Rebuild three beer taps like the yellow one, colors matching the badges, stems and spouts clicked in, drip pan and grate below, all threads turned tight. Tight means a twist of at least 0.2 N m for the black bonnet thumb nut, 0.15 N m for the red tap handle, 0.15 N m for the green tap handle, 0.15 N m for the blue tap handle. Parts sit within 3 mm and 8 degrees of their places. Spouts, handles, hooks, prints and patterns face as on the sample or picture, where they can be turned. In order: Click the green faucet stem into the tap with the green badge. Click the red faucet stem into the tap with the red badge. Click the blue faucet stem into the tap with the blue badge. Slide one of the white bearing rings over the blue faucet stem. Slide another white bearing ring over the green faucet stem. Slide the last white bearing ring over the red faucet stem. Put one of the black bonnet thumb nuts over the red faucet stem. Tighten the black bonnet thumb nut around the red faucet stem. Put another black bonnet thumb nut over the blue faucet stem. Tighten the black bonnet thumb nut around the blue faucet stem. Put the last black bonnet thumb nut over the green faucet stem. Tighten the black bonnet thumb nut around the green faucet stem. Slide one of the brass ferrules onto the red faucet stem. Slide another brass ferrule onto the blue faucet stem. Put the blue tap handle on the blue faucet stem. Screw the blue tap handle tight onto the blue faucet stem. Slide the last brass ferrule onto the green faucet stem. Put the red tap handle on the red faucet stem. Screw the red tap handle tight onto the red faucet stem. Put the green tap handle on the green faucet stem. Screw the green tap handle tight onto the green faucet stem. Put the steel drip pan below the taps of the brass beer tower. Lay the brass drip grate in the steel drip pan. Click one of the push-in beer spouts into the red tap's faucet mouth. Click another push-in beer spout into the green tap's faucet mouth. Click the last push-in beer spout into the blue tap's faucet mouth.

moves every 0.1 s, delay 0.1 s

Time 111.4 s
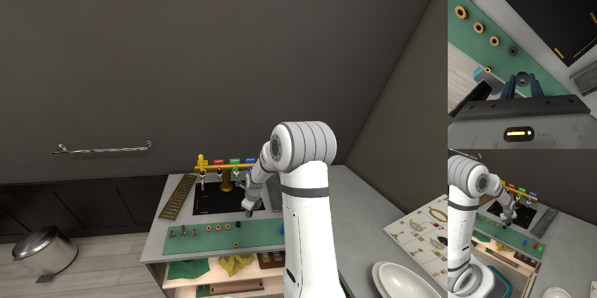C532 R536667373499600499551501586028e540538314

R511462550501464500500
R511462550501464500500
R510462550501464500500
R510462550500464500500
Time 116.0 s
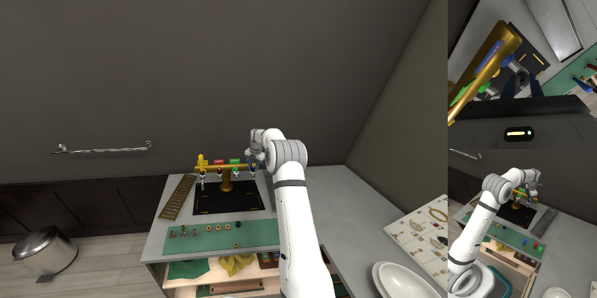C532 R547647425500600500574500433028e545560337

R500502499500556500500
R500502499500556500500
R500502499500556501500
R500502499500556501500
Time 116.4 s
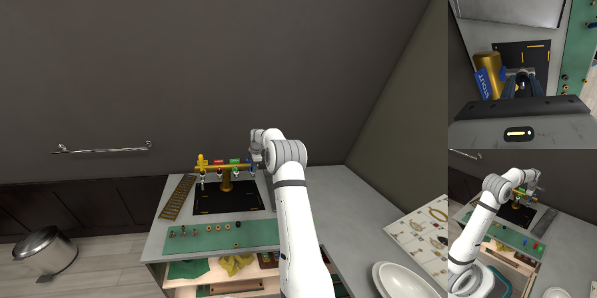C532 R547647425500600500501500400028e545560337

R500502499500553500500
R500502499500534500500
R500502499500513501500
hold
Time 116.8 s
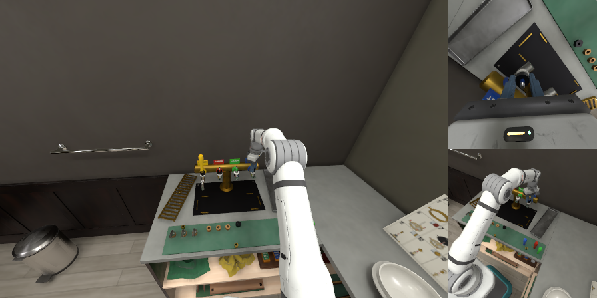C532 R547647425500600499444500417028e545560337

hold
R500500500500500500500
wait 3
R500500500500500500510
R500500500500500500508
hold
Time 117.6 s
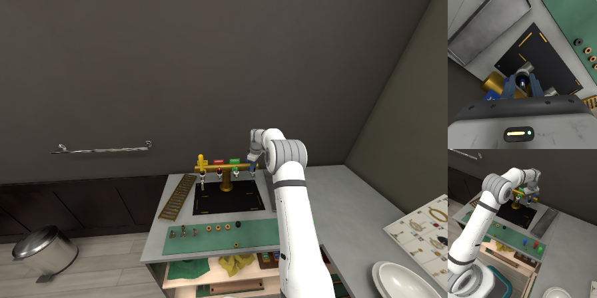C532 R547647425500600499444500417030e545560337

hold
R500499500500499500500
R500500499500482500500
R500502499500460500500
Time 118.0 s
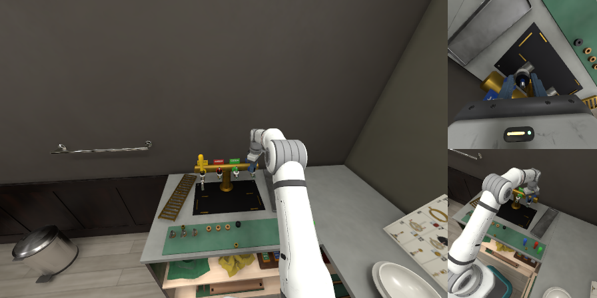C532 R547647425500600499447500415036e545560337

R500501499500448500500
R500500500500445500500
R500500500500444500500
R500500500500444500500
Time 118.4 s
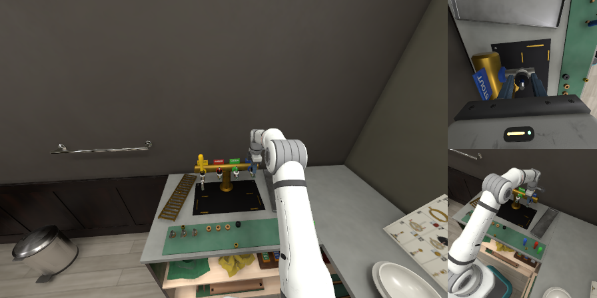C532 R547647425500600500519500402036e545560337

R500500500500444500500
R500499500500444500500
R500499500500445500500
R500499499500445500500
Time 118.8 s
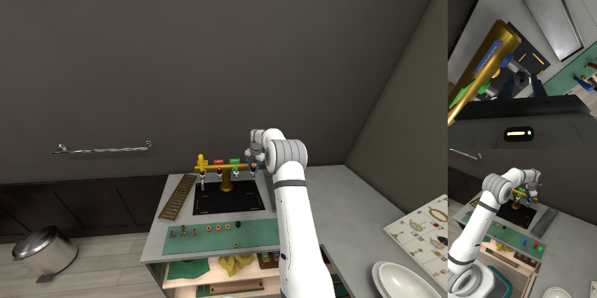C532 R547647425500600500585500448036e545560337

R500500499500444500500
R500500500500444500500
R500500500500445500500
R500499500500445500500
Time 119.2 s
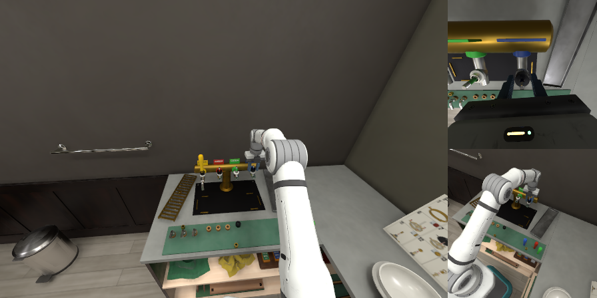C532 R547647425500600500596500526036e545560337

R500499500500444500500
R500499500500444500500
R500500500500444500500
R500500499500444500500
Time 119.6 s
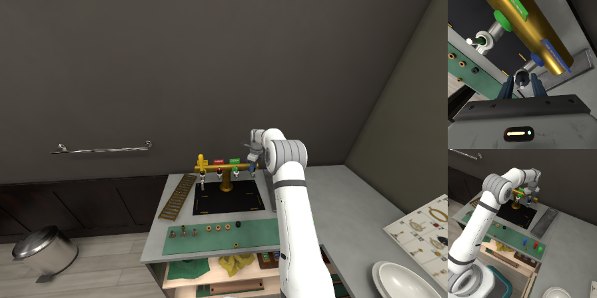C532 R547647425499600499547501589036e545560337

R500500499501445500500
R500499500501445500500
R500499500500444500500
R500499500500446500464
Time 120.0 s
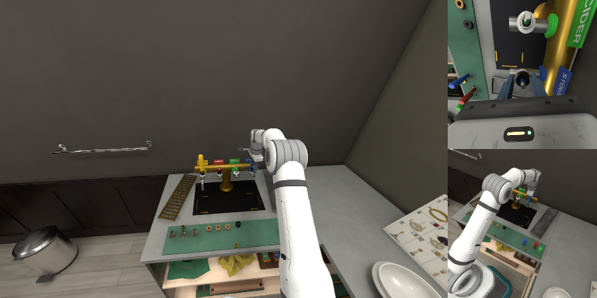C532 R547647425500600499457501590036e545560337

R500500500500463500500
R500499500500484500500
R500500499
R500500499500502500500
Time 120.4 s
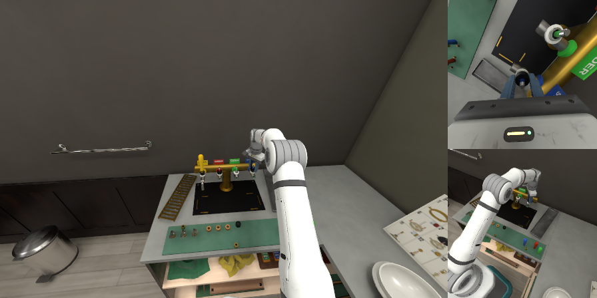C532 R547647425500600499430500571028e545560337

R500500499500519500500
R500500499500540500500
R500500499500552500500
R500500499500556500500
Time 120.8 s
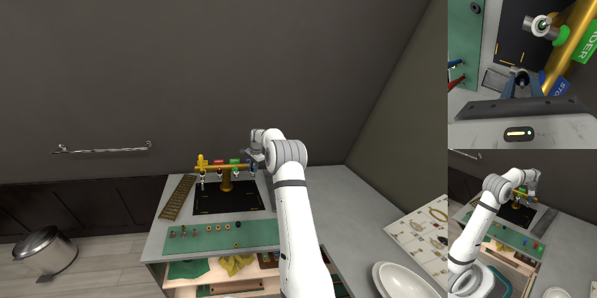C532 R547647425500600499462500592028e545560337

R500500499500556500500
R500500499500556500500
R500500499500556500500
R500500499499555500500
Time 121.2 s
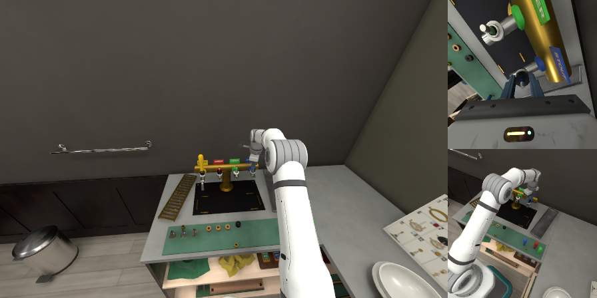C532 R547647425500600500551500586028e545560337

R500500499499555500500
R500500499500556500500
R500500499500556500500
R500500499499556500500
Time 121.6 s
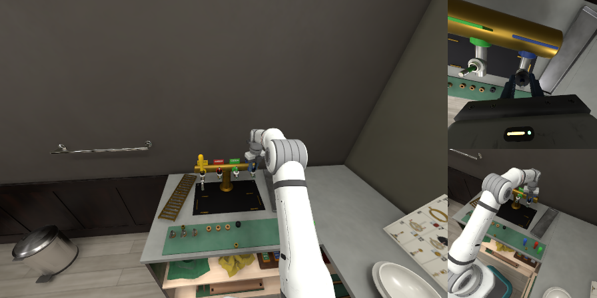C532 R547647425500600500595500531028e545560337

R500500499499556500500
R500500499500555500500
R500500499500555500500
R500500499500556501500
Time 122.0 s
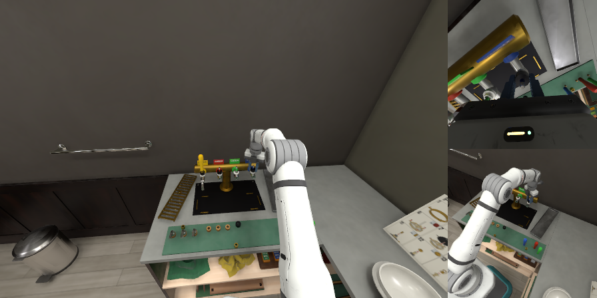C532 R547647425500600500583500444028e545560337

R500500499500556501500
R500500499500556500500
R500500499500556501500
R500500499500555501500
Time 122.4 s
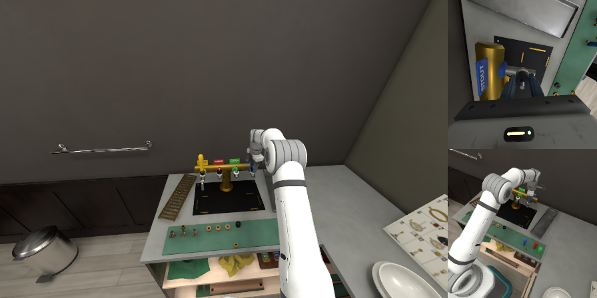C532 R547647425500600499514499401028e545560337

R500500499500555500500
R500500499500554500500
R500500499500538500500
R500500499500516500500
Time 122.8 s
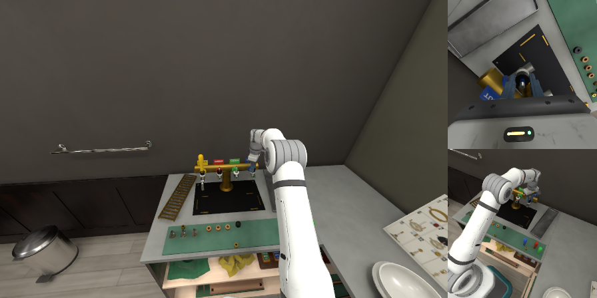C532 R547647425500600499449499414028e545560337

hold
hold
R500500499500500500510
R500500499500500500508
hold
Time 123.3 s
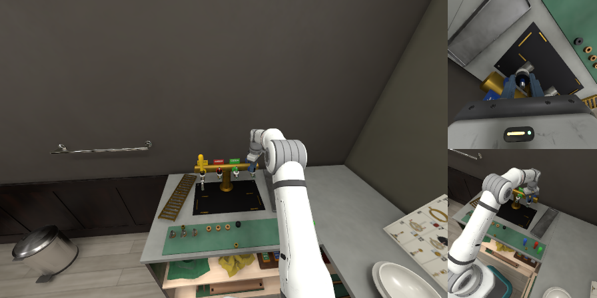C532 R547647425500600499443500418028e545560337

hold
R500499500500491500500
R500499500500470500500
R500499500500452500500
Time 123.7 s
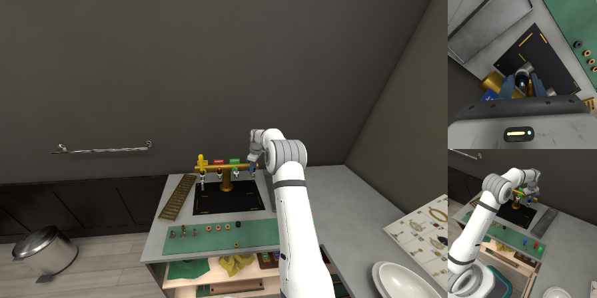C532 R547647425500600499452499412036e545560337

R500500500500445500500
R500500500500445500500
R500500500500445500500
R500499500500444500500
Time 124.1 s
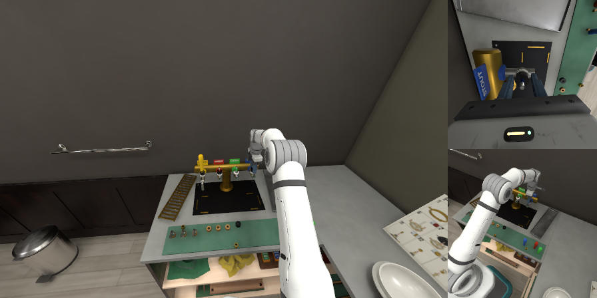C532 R547647425500600499539499408036e545560337

R500499500500444500500
R500500499500444500500
R500500499500444500500
R500500500500445500500
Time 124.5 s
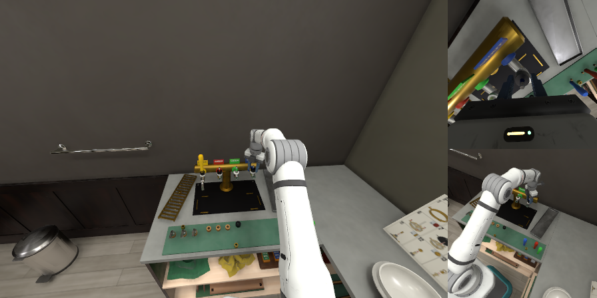C532 R547647425500600500590500457036e545560337

R500499500500445500500
R500500500500444500500
R500499500500444500500
R500500500500444500500
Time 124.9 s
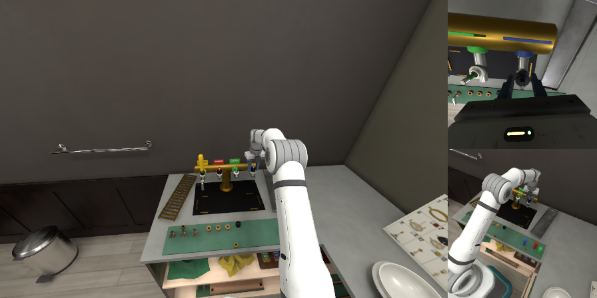C532 R547647425500600500593500536036e545560337

R500500500500445500500
R500500499500445500500
R500499499500444500500
R500499500500444500500
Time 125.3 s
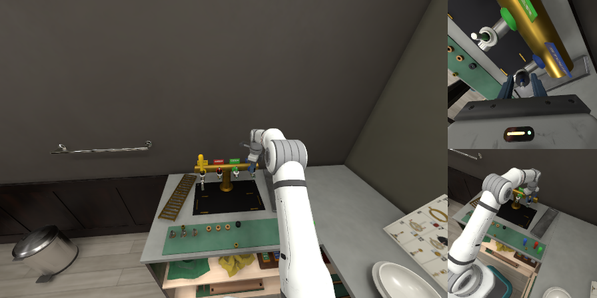C532 R547647425500600499537501593036e545560337

R500500500500444500500
R500500500501444500500
R500500500501445500500
R500499500500453500464
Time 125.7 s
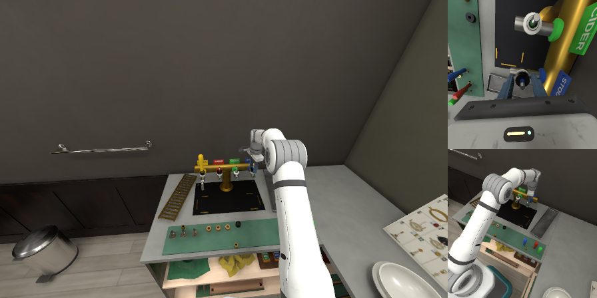C532 R547647425500600499457500590036e545560337

R500500500500474500500
R500500500500492500500
hold
hold
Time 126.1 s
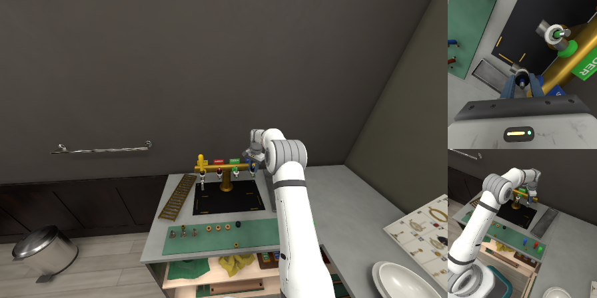C532 R547647425500600499430500571029e545560337

hold
R500499499500509500500
R500499499500529500500
R500499499500547500500
R500499499500555500500
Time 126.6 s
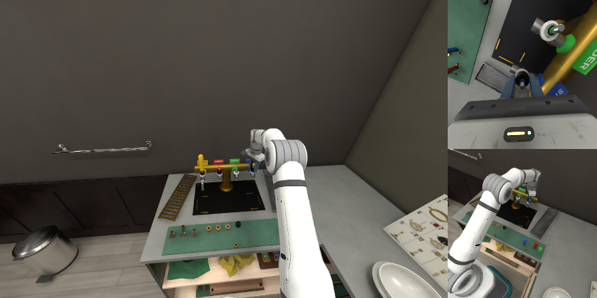C532 R547647425500600499453500588028e545560337

R500499499500556500500
R500499499500555500500
R500499499500555500500
R500499499500556500500
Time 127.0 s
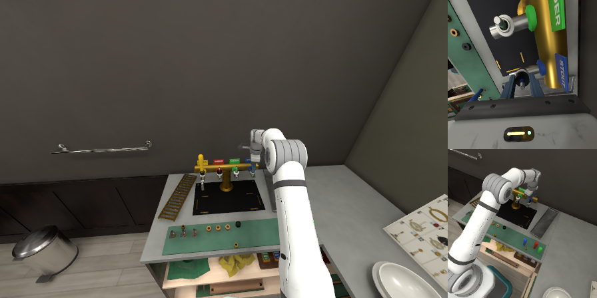C532 R547647425500600500522500598028e545560337

R500499499500556500500
R500499499499556500500
R500499499499556500500
R500499499500556500500
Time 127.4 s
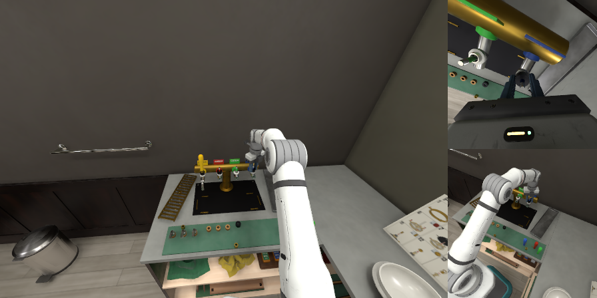C532 R547647425500600499587500550028e545560337

R500499499500555500500
R500499499500555500500
R500499499500556500500
R500499499500556501500
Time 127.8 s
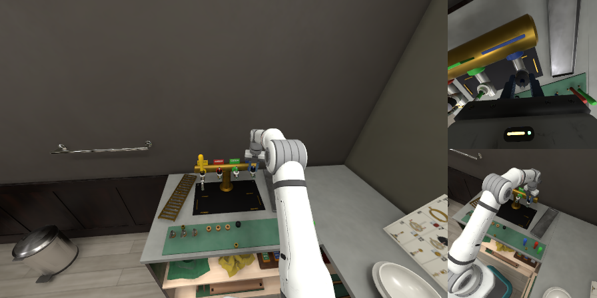C532 R547647425500600500596500471028e545560337

R500499499500556501500
R500499499500556500500
R500499499500555500500
R500499499500555501500
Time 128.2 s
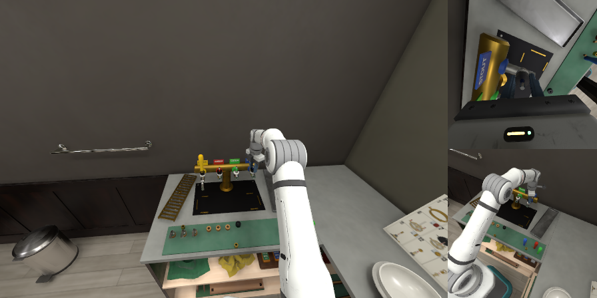C532 R547647425500600499534499406028e545560337

R500499499500556501500
R500499499500556500500
R500499499500547500500
R500499499500526500500
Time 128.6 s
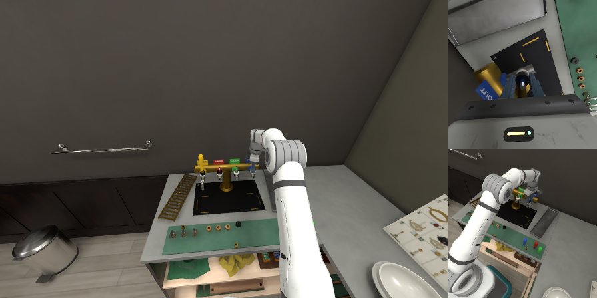C532 R547648425500600499456499410028e545560337

hold
R500499499500501500500
hold
hold
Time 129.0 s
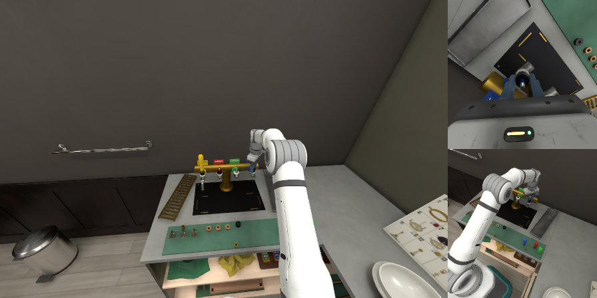C532 R547648425500600499444499417028e545560337

R500499499500500500510
R500499499500500500508
hold
hold
R500500500500491500500
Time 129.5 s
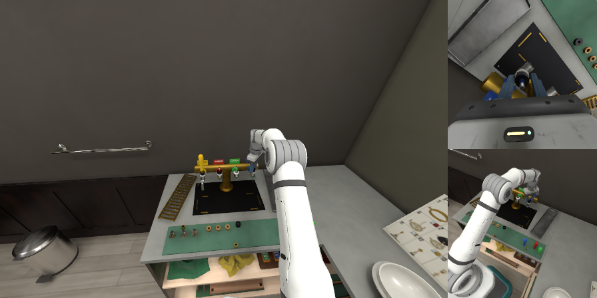C532 R547647425500600499444499417036e545560337

R500500500500470500500
R500500500500453500500
R500500500500446500500
R500500500500444500500
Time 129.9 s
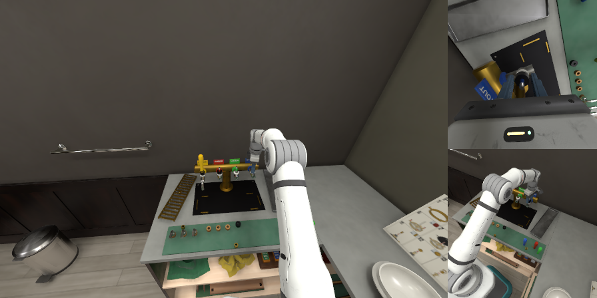C532 R547647425500600499489499401036e545560337

R500499500500444500500
R500499500500445500500
R500500500500445500500
R500500499500444500500
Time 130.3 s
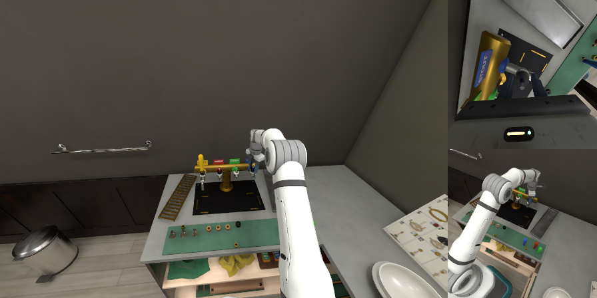C532 R547647425500600500572500431036e545560337

R500500499500444500500
R500499500500444500500
R500500500500444500500
R500500500500445500500
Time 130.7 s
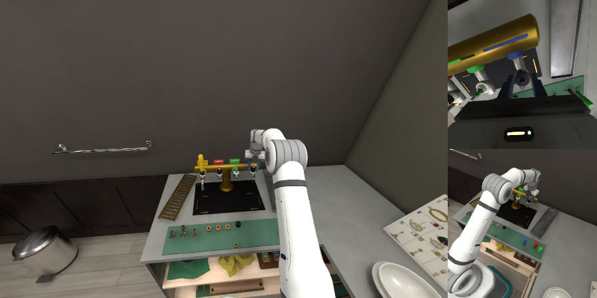C532 R547647425500600500600500496036e545560337

R500500500500445500500
R500499500500444500500
R500500500500444500500
R500500499500444500500
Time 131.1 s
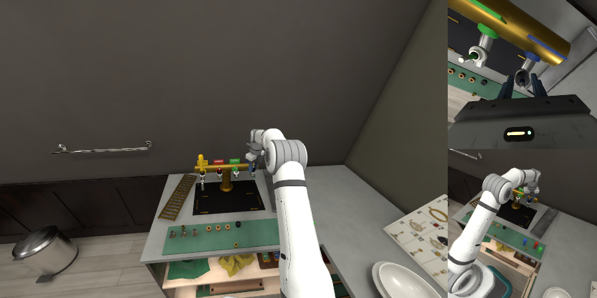C532 R547647425500600499571501570036e545560337

R500500499500445500500
R500499500500445500500
R500499500500444500500
R500500500501444500500
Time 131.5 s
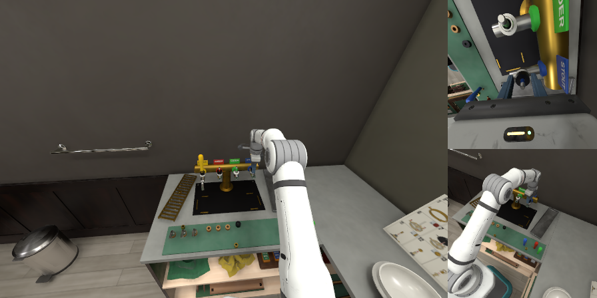C532 R547647425500600499497501600036e545560337

R500500500501444500500
R500499500500453500463
R500500500500474500500
hold
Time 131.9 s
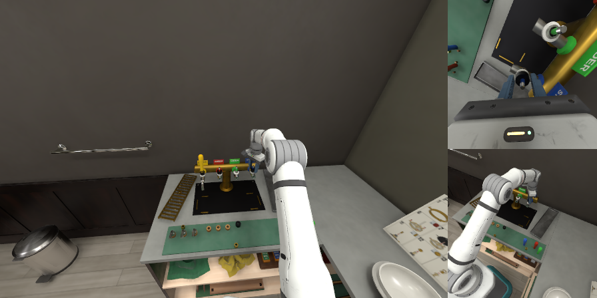C532 R547647425500600499432500573030e545560337

R500500499
R500500499500509500500
R500500499500530500500
R500500499500547500500
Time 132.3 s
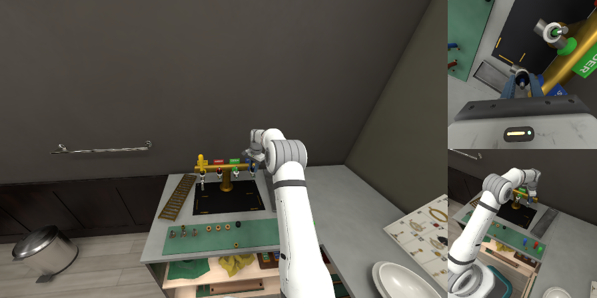C532 R547647425500600499445500583028e545560337

R500500499500555500500
R500500499500556500500
R500500499500556500500
R500500499500556500500
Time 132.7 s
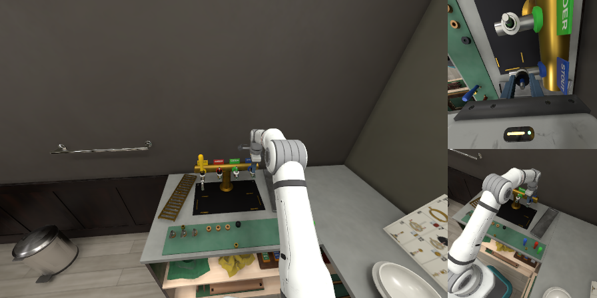C532 R547647425500600500522500597028e545560337

R500500499500555500500
R500500499500555500500
R500500499500556500500
R500500499499556500500
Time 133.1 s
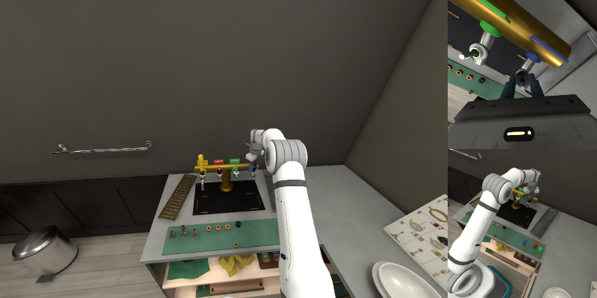C532 R547647425500600500581500559028e545560337

R500500499499556500500
R500500499500556500500
R500500499500556500500
R500500499500555501500
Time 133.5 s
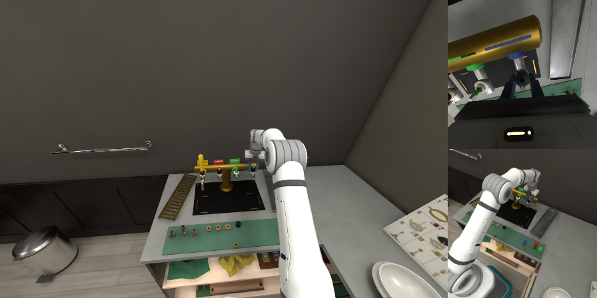C532 R547648425500600500598500481028e545560337

R500500499500555501500
R500500499500556501500
R500500499500556501500
R500500499500556501500
